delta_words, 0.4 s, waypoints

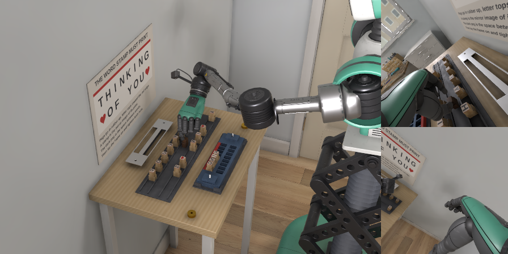R 243 661 1636, 0 100 0, -93 0 38, 96, tips 15 -12 123, 21 106 124, 4 106 125, -13 107 122, -28 104 102. L -20 1045 1342, -7 98 -16, 39 18 90, 10, tips 15 -29 124, 15 -65 126, 7 -44 74, -10 -40 66, -21 -39 60. Base. Camera 1939, 0 60 80, 100 0 0

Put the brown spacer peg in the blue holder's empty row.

R right 0 L right 1 down 16 near 1 ccw 1 open 1t500500500i500501500m500500500r500500500l500500500 B500500500
